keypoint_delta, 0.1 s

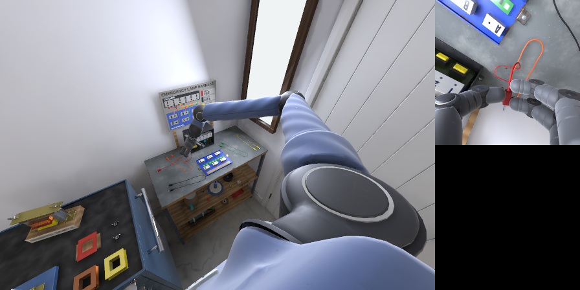R -207 705 728, -33 91 26, -42 10 -90, 5, tips 0 -14 159, 15 13 160, -15 14 160. Base. Head -41 41. Camera 1642, 0 67 75, 100 0 0

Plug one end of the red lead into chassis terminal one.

R524503543508516450507506462t500502499i500499500m500498499 B500500500
